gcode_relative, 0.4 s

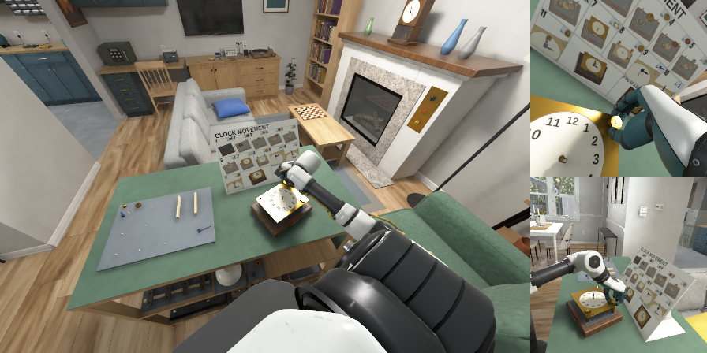R 447 -449 97, 1 0 -100, 96 -27 0, 16, tips 15 30 124, 24 61 126, 6 61 125, -10 43 56, -22 42 51. Base. Head -35 46. Camera 57 -53 698, 57 -40 -72, -58 -81 0

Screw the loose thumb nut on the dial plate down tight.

G91 G1 X-0.2 Y-0.4 Z0.2 A0.0 B0.2 C-0.7 S0.0
M100 (thumb) 0.5 4.6 -3.1
M100 (index) 0.1 -2.5 -1.4
M100 (middle) -0.4 -1.5 -1.0
